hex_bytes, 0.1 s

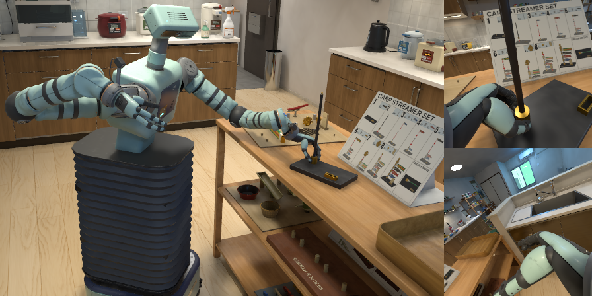R -151 389 1128, 85 39 35, 28 21 -94, 81, tips 13 -10 103, 18 89 104, 3 90 105. L 370 693 1567, 30 81 -50, -86 0 -51, 20, tips 13 -23 104, 20 -55 105, 5 -55 104. Base. Camera 732, 1 39 92, 100 -3 0

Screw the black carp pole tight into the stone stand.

8027FC8028008008000008008008008008008008008008007F580080066A7F6A10F2D800800800800800800800800800800800800
